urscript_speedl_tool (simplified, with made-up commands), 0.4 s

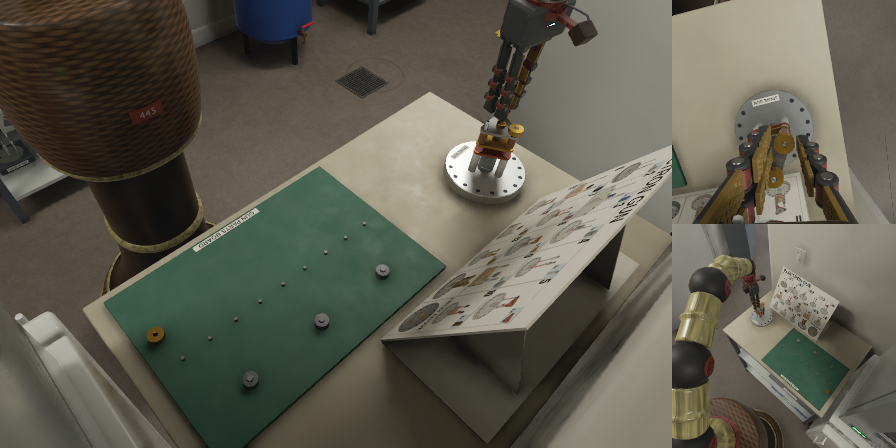R 302 511 686, -1 100 0, 84 1 54, 29. Base. Camera 666, 2 78 63, 100 -2 0

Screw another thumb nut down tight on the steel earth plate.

speedl(in_tool([-0.001, 0.001, 0.002, 0.00, -0.01, -1.34]), a=5)
rq_move(200)
set_base([0.000, 0.000, 0.000])
